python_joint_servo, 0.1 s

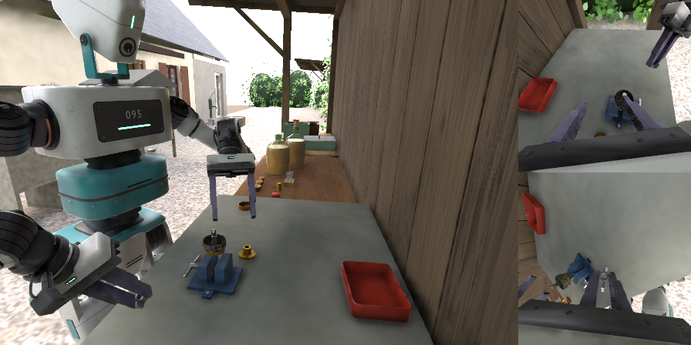R joints 53 82 -73 121 -72 48 -116, 368 -210 88, 11 63 -77, -61 -57 -56, 22. L joints 39 37 -41 133 -127 84 15, 426 45 169, 40 -52 -76, -79 -61 0, 86. Torso joints 375. Base. Camera 793 -497 473, -46 84 -28, 88 48 0
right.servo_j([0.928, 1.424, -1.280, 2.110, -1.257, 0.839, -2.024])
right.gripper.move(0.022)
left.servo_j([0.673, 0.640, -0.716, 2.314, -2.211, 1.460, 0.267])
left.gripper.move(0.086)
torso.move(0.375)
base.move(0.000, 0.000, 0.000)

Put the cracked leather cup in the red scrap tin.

right.servo_j([0.928, 1.424, -1.280, 2.108, -1.254, 0.840, -2.027])
right.gripper.move(0.000)
left.servo_j([0.628, 0.623, -0.755, 2.349, -2.225, 1.396, 0.212])
